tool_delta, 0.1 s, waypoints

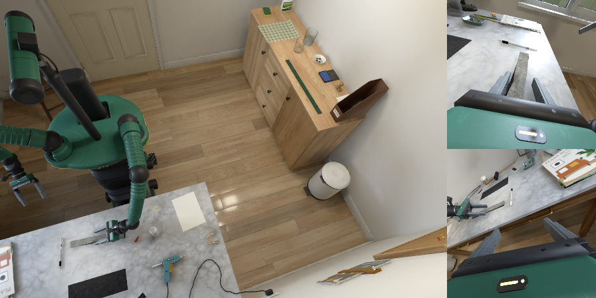R -969 1512 412, 43 57 -70, -90 29 -32, 110. L -614 1592 222, -85 47 -23, -26 0 97, 56. Base. Camera 1617, 6 89 46, 100 -7 0

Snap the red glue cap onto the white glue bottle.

R500500500500500500500 L508500496500501499500 B500499500
